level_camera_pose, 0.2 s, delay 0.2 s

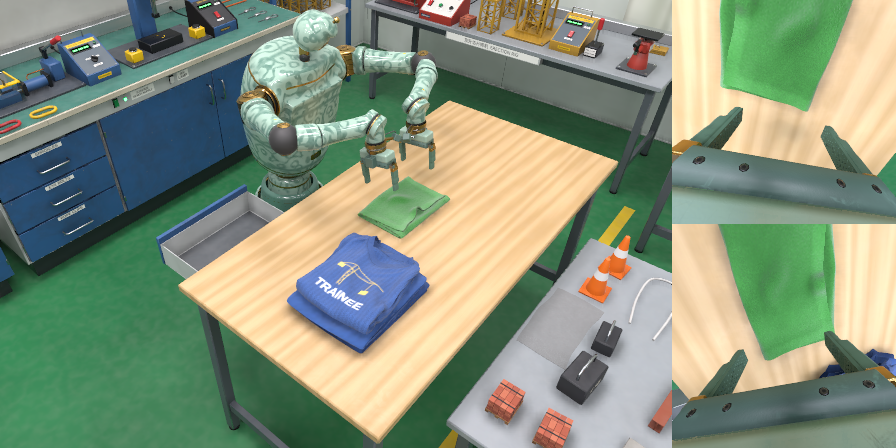R 139 1113 1520, 16 98 -14, 73 -21 -65, 108. L 277 1131 1674, 10 99 -9, -75 14 65, 110. Base. Camera 2033, -1 65 76, 100 1 0
R535778630516598486573479435108 L569783668510599491425514565110 B500500500

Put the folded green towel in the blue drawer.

R538782624511599490574485434108 L570784661507600494425509566110
